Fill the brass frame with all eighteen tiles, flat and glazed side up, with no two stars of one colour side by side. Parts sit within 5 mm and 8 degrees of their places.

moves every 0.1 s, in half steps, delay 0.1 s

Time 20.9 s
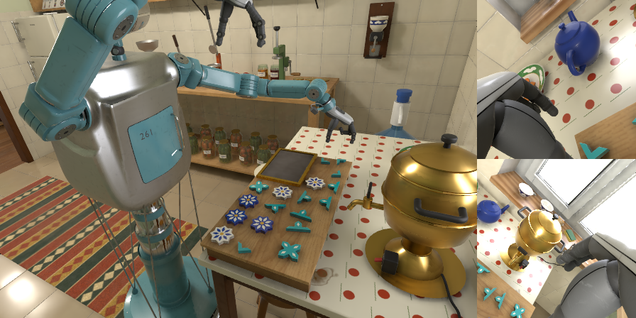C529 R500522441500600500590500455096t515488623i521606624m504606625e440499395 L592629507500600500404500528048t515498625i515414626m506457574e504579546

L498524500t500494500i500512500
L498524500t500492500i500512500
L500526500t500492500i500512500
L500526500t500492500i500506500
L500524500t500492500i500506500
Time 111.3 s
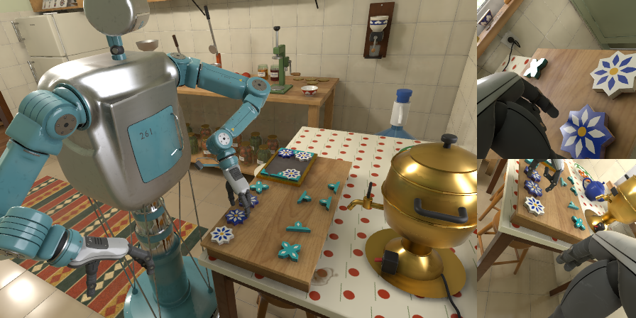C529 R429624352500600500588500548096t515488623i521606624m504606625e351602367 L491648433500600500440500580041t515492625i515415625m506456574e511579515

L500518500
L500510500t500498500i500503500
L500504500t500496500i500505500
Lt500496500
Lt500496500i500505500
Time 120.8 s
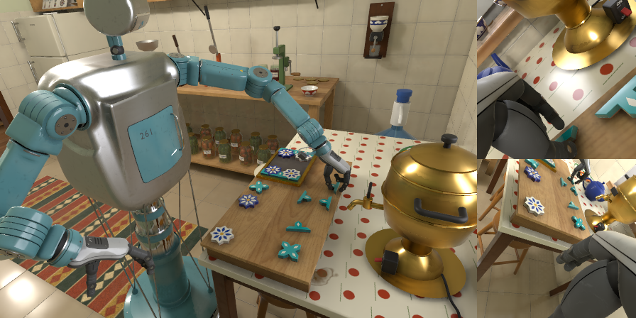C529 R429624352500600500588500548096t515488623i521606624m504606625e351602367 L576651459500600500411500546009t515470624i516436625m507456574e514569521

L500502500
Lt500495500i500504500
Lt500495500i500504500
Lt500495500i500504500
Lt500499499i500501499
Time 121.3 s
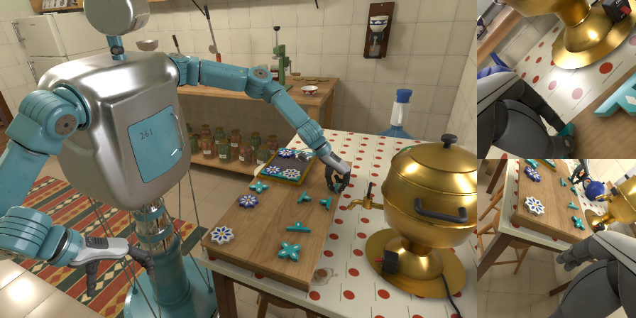C529 R429624352500600500588500548096t515488623i521606624m504606625e351602367 L576651459500600500411500547000t515463625i516441626m507456574e514570521

Lt501495498i501505498m500500498
L500498500t501492497i501507497m500500497
L500488500i501507498m500500497
L500478502m500500497
L496470507m500500497
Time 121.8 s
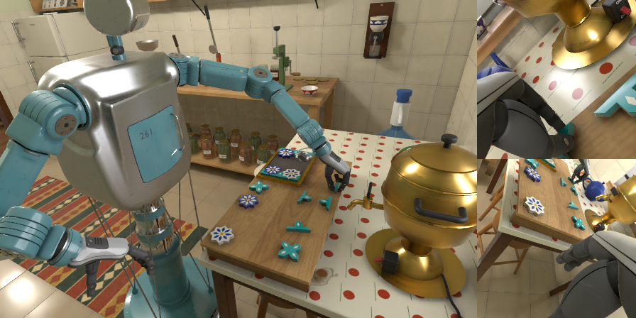C529 R429624352500600500588500548096t515488623i521606624m504606625e351602367 L576650459500600500411500547000t515462624i516442625m507456571e514568522

L492466519500500502500m500500497e501472533
L485460542m500500497e499464555
L477458565
L468464585498500502500m500500497
L461474600
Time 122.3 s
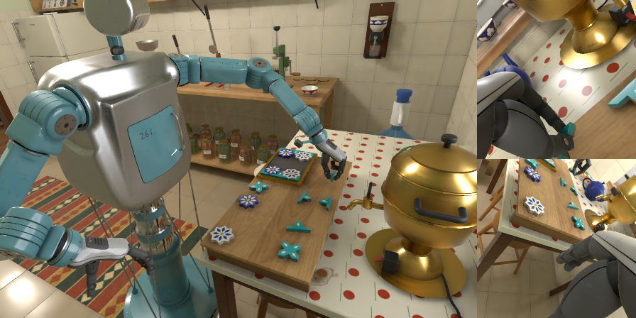C529 R429624352500600500588500548096t515488623i521606624m504606625e351602367 L572640469500600500411500546000t515462624i516442625m507456567e512561538

L460488608m500500497
L460500606
L462514596500500502500
L470520580m500499498
L478522557
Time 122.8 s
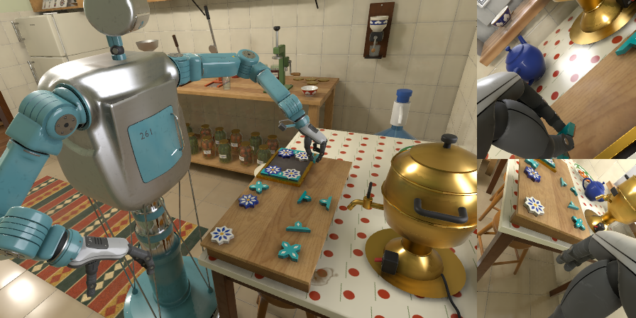C529 R429624352500600500588500548096t515488623i521606624m504606625e351602367 L562639495499600498411500546000t515462624i516442625m507456564e501559561

L487520536500500502500
L494512517
hold
hold
hold
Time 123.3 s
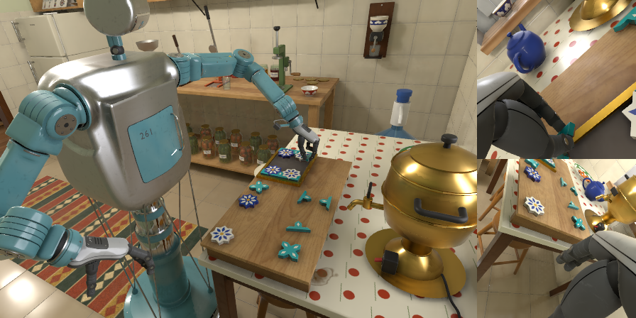C529 R429624352500600500588500548096t515488623i521606624m504606625e351602367 L560643502499600498411500546000t515462624i516442625m507455562e499559564

L500502502492504509500
L503502505482508519500
L507500506477508522500
L509498504477508524500
L509498504478510526500
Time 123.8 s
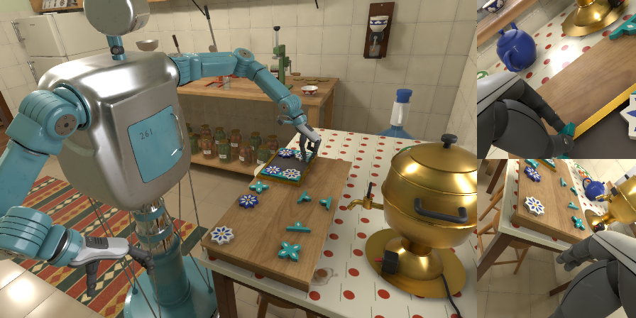C529 R429624352500600500588500548096t515488623i521606624m504606625e351602367 L560643503483597485415493551000t515462624i516442625m507455562e500559563

L507498504476510526500
L502500500483508515500
hold
L498498498
L500498498
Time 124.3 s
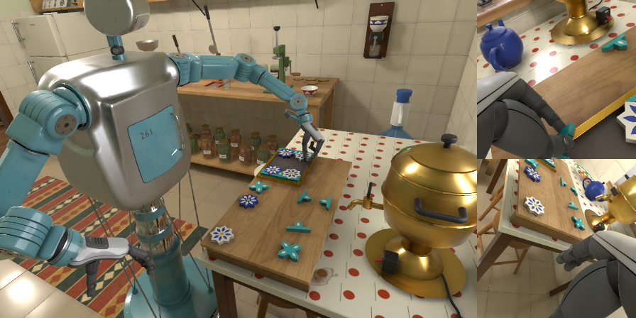C529 R429624352500600500588500548096t515488623i521606624m504606625e351602367 L560643503471593475418490557000t515462624i516442625m507455562e501563561

hold
L500502500500498500500
L500504500500496502500
L500508500500496500500
L500514500500498500500
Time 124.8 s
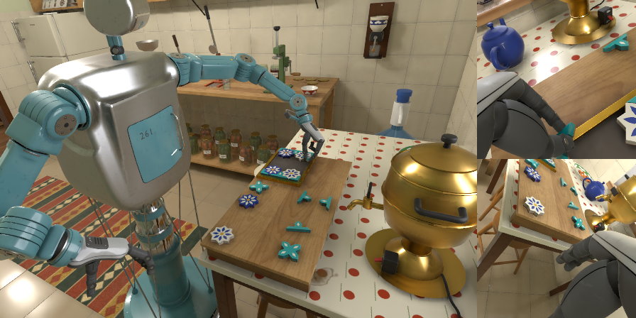C529 R429624352500600500588500548096t515488623i521606624m504606625e351602367 L561643503472592475417490555000t515462624i516442625m507455562e501563561

L498514502
L497508504
L499504504
L500504502
L500508500
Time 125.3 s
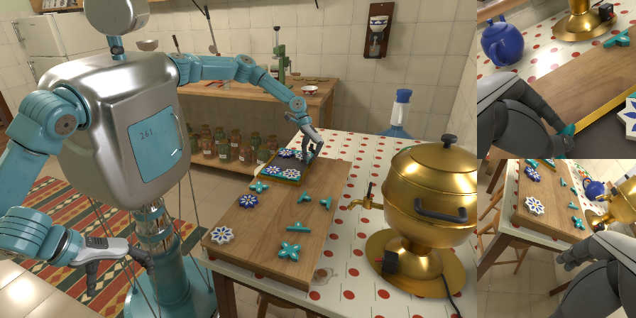C529 R429624352500600500588500548096t515488623i521606624m504606625e351602367 L560645503471592475417490555000t515462624i516442625m507455562e501564561

L500512500
L502510502
L503506505
hold
L502502502
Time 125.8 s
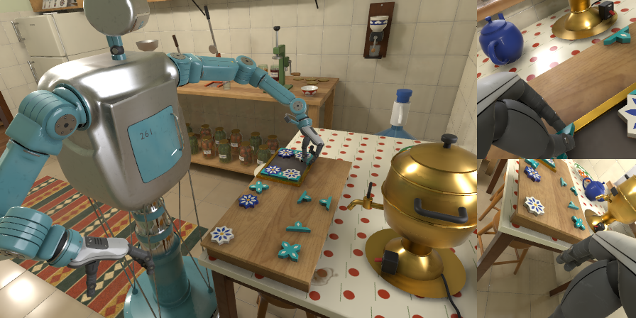C529 R429624352500600500588500548096t515488623i521606624m504606625e351602367 L561647503471592475417490555000t517462624i516441625m507455562e501565560

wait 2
Lt499495498i501505498
Lt499498500i500502500
Lt500501500i500499500
Lt500501500i500499500
Lt500502500i500498500
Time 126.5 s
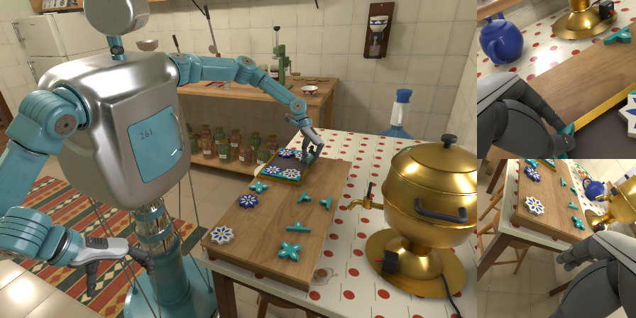C529 R429624352500600500588500548096t515488623i521606624m504606625e351602367 L561647503471592475417490555000t517463624i516440625m507455562e501565560

Lt499502500
Lt499502500
Lt499502500i500501500
L500498500
L500484500t498502500
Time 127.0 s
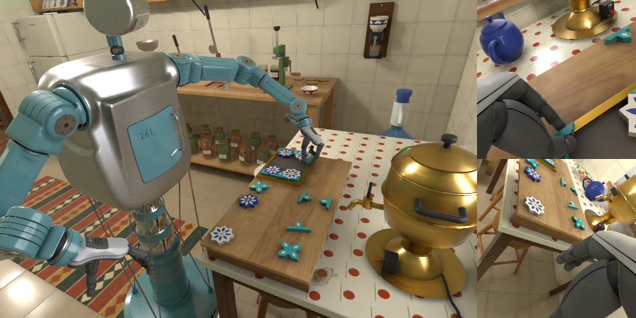C529 R429624352500600500588500548096t515488623i521606624m504606625e351602367 L561647503471592475417490555003t518465624i516439625m507455562e501565560

L501470496t498503500i500499500
L501466476503498496500t499505500i500497500m500500502
L504474450507496493500m500500504
L509480416513494488500t499502500m499501508
L510484392513492486500t499501500i499499500m499501504
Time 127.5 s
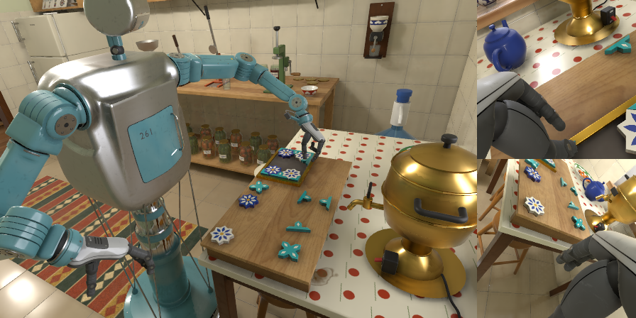C529 R429624352500600500588500548096t515488623i521606624m504606625e351602367 L562641497475594477416490553009t516470624i516437625m507455565e503560558

L511486378515492485500m500500502
L511494374516490483500m500501504
L514502370518490481500
L514508372518490483500
L513514384515490485500m500500502
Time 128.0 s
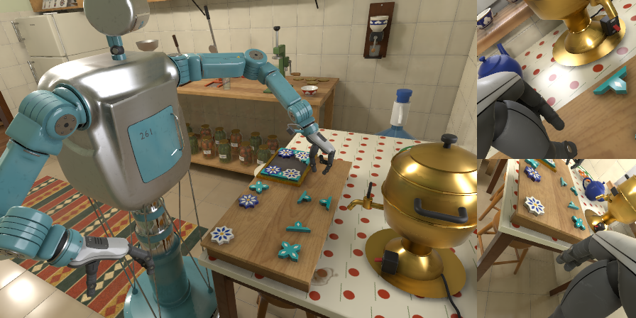C529 R429624352500600500588500548096t515488623i521606624m504606625e351602367 L565640465490599491411496546009t515470624i515436625m506457572e514558533

L511522404513492486500m500499502
L508524432510494490500
L504520458507496493500
L502512482
L501504494
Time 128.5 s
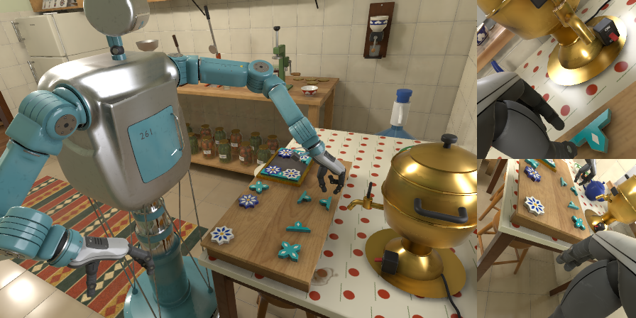C529 R429624352500600500588500548096t515488623i521606624m504606625e351602367 L567645446499600500409499540009t515471624i515436625m506456574e515564514

L500502500
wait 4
L500500502
hold
L502500502
hold
hold
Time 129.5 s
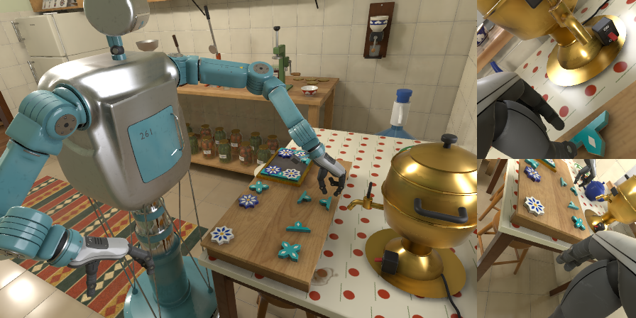C529 R429624352500600500588500548096t515488623i521606624m504606625e351602367 L567645446500600500409500540009t515471624i515436625m506456574e515564514

hold
L498512500
L498522500
L500528500
L500522498
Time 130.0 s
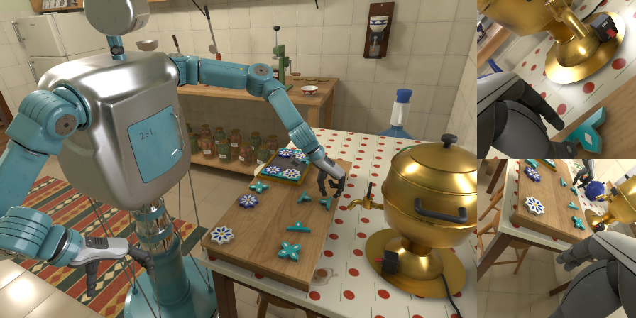C529 R429624352500600500588500548096t515488623i521606624m504606625e351602367 L567649446500600500408500540009t515471624i515436625m506456574e515566513

L500518500
L500510500t500497500i500503500
Lt500495500i501505500
Lt500495500i501506500
Lt500495500i501506500
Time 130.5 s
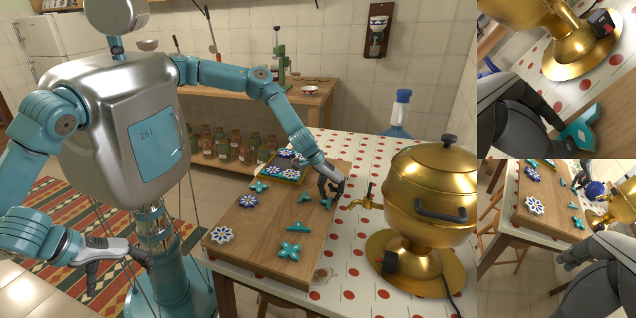C529 R429624352500600500588500548096t515488623i521606624m504606625e351602367 L567651446500600500408500540003t515467624i516440626m506456574e514568513

Lt500496500i501505500
Lt500498500i500503500
Lt500497498i500504498m500500499
Lt501493497i501508496m500500497
L500500500t501492497
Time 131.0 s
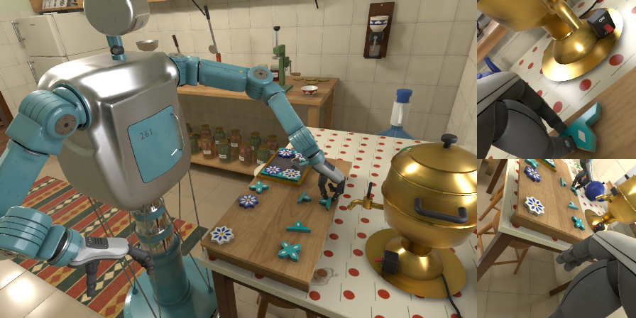C529 R429624352500600500588500548096t515488623i521606624m504606625e351602367 L567651446500600500408500540000t515465624i516444625m506456573e514568513

L500490500i501507498m500500497
L500478502m500500497
L498468510m500500497e507474518
L494464521m500500497e506468532
L488460547500502500500e505466558
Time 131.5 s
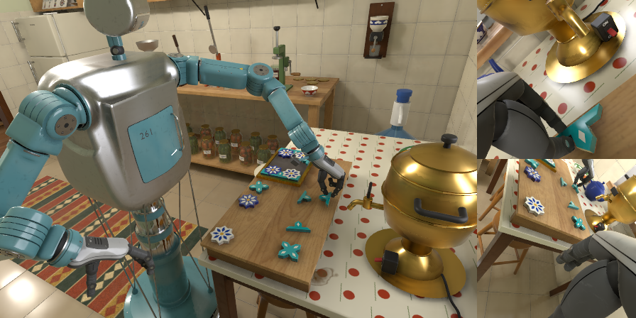C529 R429624352500600500588500548096t515488623i521606624m504606625e351602367 L567645448500600500409500540000t515464624i516444625m506456568e515563516

L483458572502504500500m500500497e497464585
L477466595502504500500e489468602
L471476611502504500500m500500497e477472614
L470490618502506500500e467482614
L470500618m500499497e460488604
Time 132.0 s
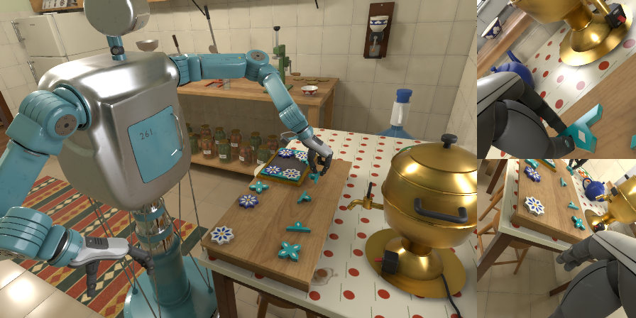C529 R429624352500600500588500548096t515488623i521606624m504606625e351602367 L561638473501600501410500544000t515464624i516444625m507456565e511556543

L472512607500504500500
L478520589502504500500
L485522562
L490520539
L496512520
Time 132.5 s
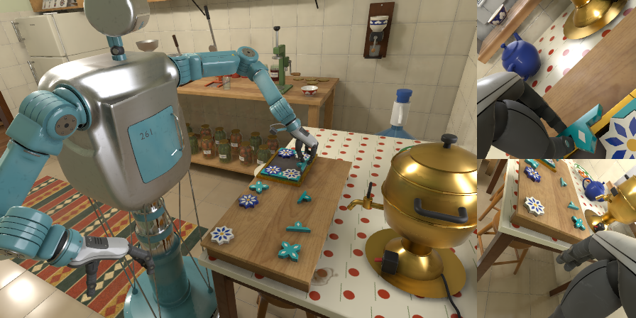C529 R429624352500600500588500548096t515488623i521606624m504606625e351602367 L556642494501600502411500546000t515464624i516444625m507455563e503556559

hold
L500500500500500500500
hold
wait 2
L500504500496500497500
L500506502495500493500
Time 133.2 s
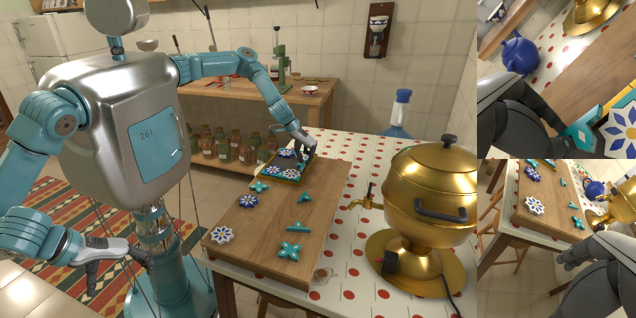C529 R429624352500600500588500548096t515488623i521606624m504606625e351602367 L555643494501600501411501546000t515464624i516444625m507455563e503557560

L500512502
L498514500
L498510498
L496506499
L496504499
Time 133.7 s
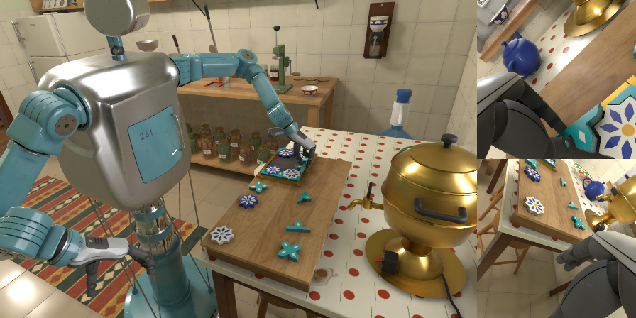C529 R429624352500600500588500548096t515488623i521606624m504606625e351602367 L555646494504600500411504546000t515464624i516444625m507455563e502559560

L498506500
L500508500
L500510500
L498508498
L499504496
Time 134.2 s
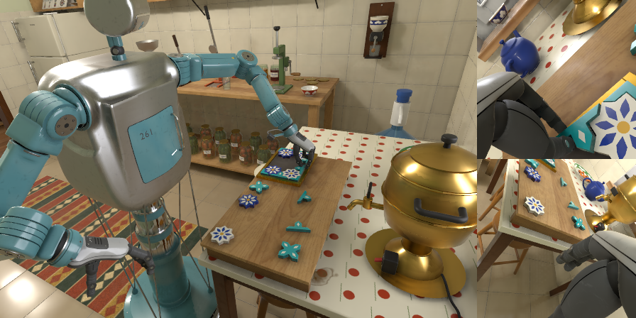C529 R429624352500600500588500548096t515488623i521606624m504606625e351602367 L555648494504600500411504546000t515464624i516444625m507455563e502560559

hold
hold
L500500500
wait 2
Lt500497499i500504499
Lt501500500i500501500
Lt500501500i500499500
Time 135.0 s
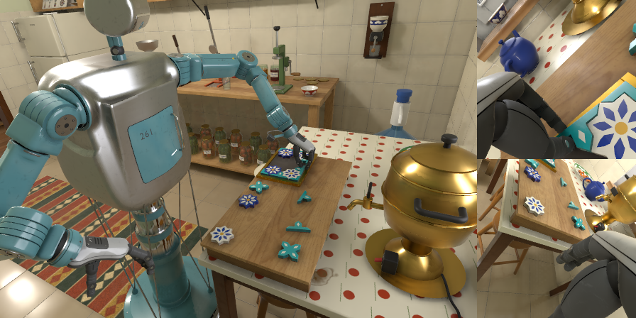C529 R429624352500600500588500548096t515488623i521606624m504606625e351602367 L555648494504600500411504546001t515465624i516443626m507455563e503560559

Lt500501500i500498500
Lt500502500i500498500
Li500498500
hold
Li499497500m500501505
